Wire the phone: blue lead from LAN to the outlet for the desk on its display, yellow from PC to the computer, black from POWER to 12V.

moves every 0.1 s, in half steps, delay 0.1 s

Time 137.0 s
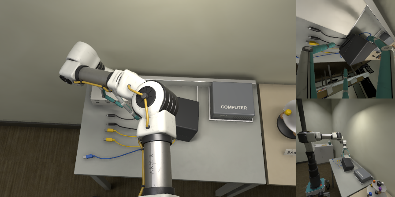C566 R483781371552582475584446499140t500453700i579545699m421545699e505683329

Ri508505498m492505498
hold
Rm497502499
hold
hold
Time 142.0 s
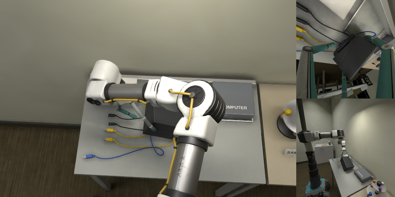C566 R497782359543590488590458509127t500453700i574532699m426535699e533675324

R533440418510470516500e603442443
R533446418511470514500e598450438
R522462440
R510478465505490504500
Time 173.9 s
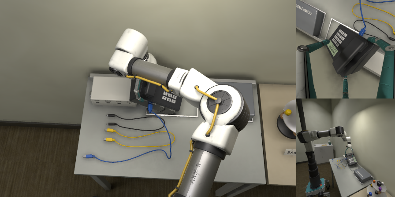C566 R506768387527596504404526512144t500432700i574545696m429540697e545667318

Ri443480501m544487503
R506502501m547486502
Ri443480501m549486502
Rm552485501
Rm554485500
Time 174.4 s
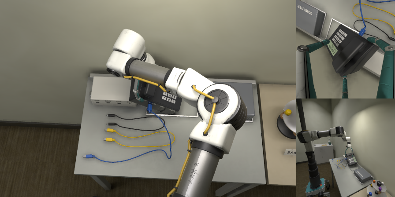C566 R506768387527596504404527512143t500432700i573543697m429537698e544667319

hold
Rm554487499
Rm555488499
hold
Rm555489499
hold
Rm556490499
hold
Rm556491499
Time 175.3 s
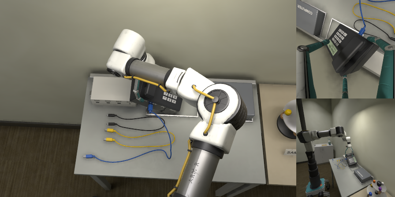C566 R506768387528596504404527512142t500432700i574542697m430537698e544667319

hold
hold
R494508499499502493500m556490499
R482512500498502486500i440483501
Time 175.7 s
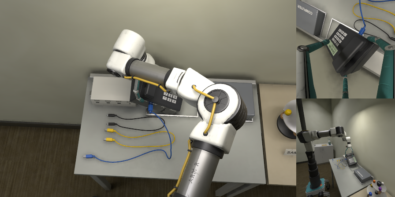C566 R506768387528596504404527512143t500432700i575542697m431539698e544667319

R482518500498500481500i440483500m556491498
R490518502498500481500i440484500
R506520501497500483500
R519520498498500486500e474512512
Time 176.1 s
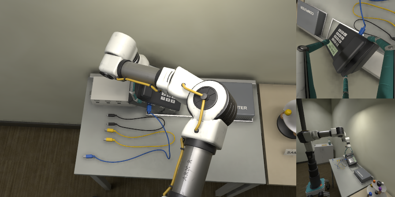C566 R504770388535594504407534512143t500432700i576542697m431540698e538668322

R530522497498502486500e483510507
R539522497498502486500m555487499
R548528496497502483500
R555532495496502480500i439481501m555484499
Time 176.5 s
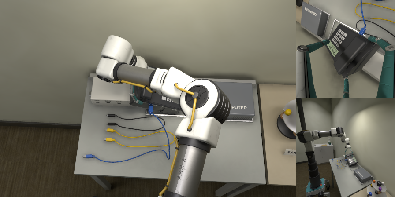C566 R505772388540591505409539512146t500432700i576545696m431544697e535669323

R557538496497502479500m554482500
R554538495496502476500i440478502
R551544496496502476500i440477502
R541544498497502474500i440476502m554478500e472544513
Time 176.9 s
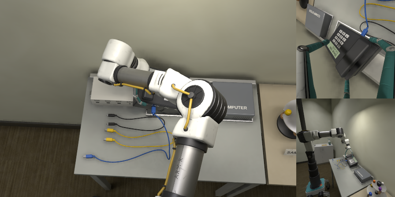C566 R510775387547588504412546511148t500432700i576548696m431548697e534671324

R537544496499502475500i441475502m553478500
R520534496500502478500i441475501m553477500e467550513
R505524498500500482500m552478500e465544512
R501520498499500484500i442479501
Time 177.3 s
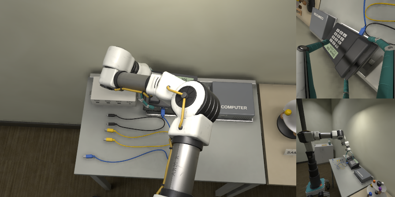C566 R514782387556583503417555511145t500432700i575544697m431543697e530678325

Rm552479500
hold
R508502497i442482500
hold
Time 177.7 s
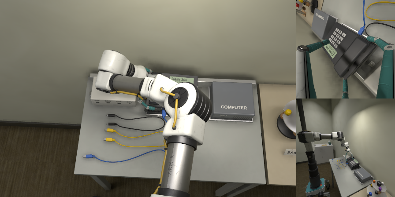C566 R514785387561580503421560510142t500432700i574540697m430539698e526682327

R505496498502502496500i442483500m553484500
Ri442484500
Ri442485499m554485499
hold
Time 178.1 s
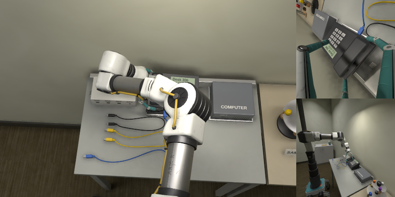C566 R515785387562579502421561510142t500432700i574539698m429538698e526682327

Ri442486499m554486499
R500492500m555486499
Ri441487499m555487499
hold
Ri440488499
Rm555488499
Rm556488499
Ri440489499
Ri439489499m556489499
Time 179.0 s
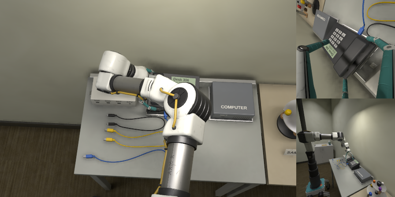C566 R515785387562578502422562510142t500432700i574540698m429538698e525682327

Ri439490499
Rm557490499
hold
R500496500i438491499
R502498501m557490499
R505500503
R508502502m557490499
R506506501i437491499
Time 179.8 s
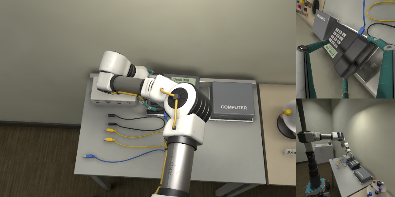C566 R516785387562578502422562510143t500432700i575542698m430540698e525682327

R505508503
R504510502
R502510501
R502512501i436491498
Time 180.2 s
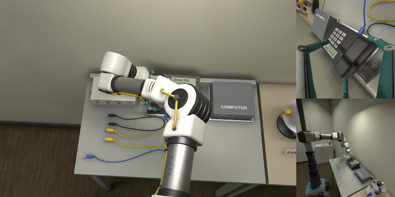C566 R516786387562578503422562510143t500432700i575542698m431540698e526683327

R500512500m556490498
R500510500
R500508500
hold
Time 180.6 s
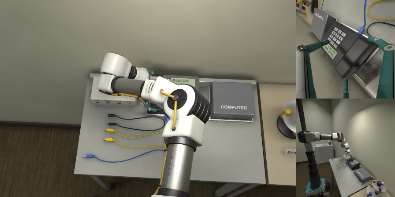C566 R516788387562578502422562510144t500432700i575543697m431541698e526685327

hold
Rm556489499
hold
Ri435491499m556488499
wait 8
Rm555488499
hold
hold
R500500500t500491500i442495501m549492502
Rt500486500i446498503m544495504
R498500499t500482499i451502505m538498506
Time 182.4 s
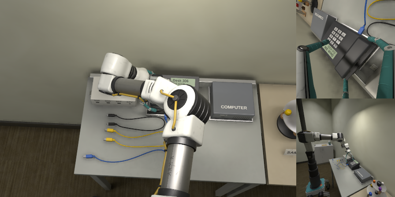C566 R516788387562579503422561510145t500430700i575543697m431541698e526685327

Rt500483500i457505508m531502508
Rt500488500i460506508m526503508
Rt500494500i462506507m523503507
Ri462505506m522501506
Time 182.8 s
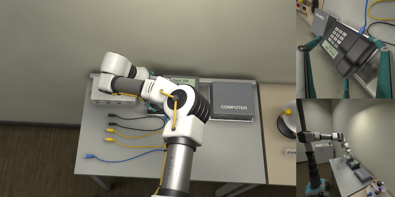C566 R516787387562578502422562510166t500407700i578547701m430546702e525685327

Ri463505505m521499506
Ri464505505m521498506
Ri465505504m521497505
Rt500498500i467505504m519497505
Ri469505504m518496505
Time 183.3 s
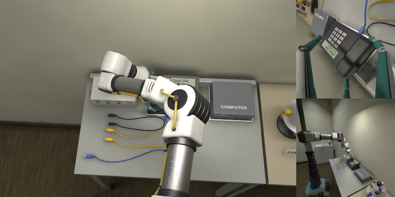C566 R516787387561579502421561510173t500404699i578548702m423550702e526684327

Ri470505504m516496505
Ri471506504m515496504
Ri472506503m514496504
Ri474506503m513496503
Ri475506503m512496503
Ri477506503m511496503
Ri478506503m509497503
R499506497i480506502m508497503
Ri481506502m507497502
R499504497i483506502m507498502
Ri484506502m506498502
R498502499i486505502m505498502
Ri488505501m504498502
R498502499i489505501
Ri490505501m503498501
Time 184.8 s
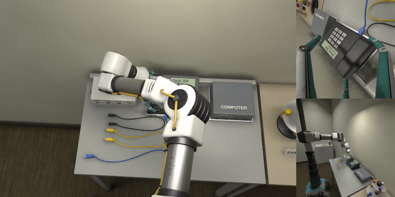C566 R516787387562579502422561509174t500403699i577549701m420548701e526684327

Ri491505501m503498501
Ri492504501m502498501
Ri493504501m501499500
Ri494504501m500499500
Ri495503501m499500500
Ri496503501m498501500
Ri497502501
Ri498501501m498501499
Rm498501499
Ri499500500
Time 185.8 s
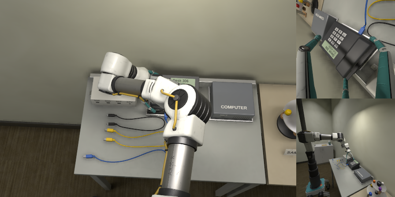C566 R516788387562578502422561510175t500403699i579551701m418547700e526684327

Ri499499500
Ri500499500
Ri501499500
Ri501499500
R495496496i502499499
R494490495i503499499
R482478496
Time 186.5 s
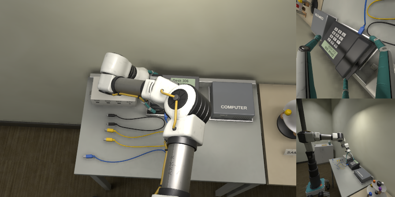C566 R516788387562578503422561511175t500403699i581549700m417548700e526685327

R470464497
R452444499
R438426499
R427410496
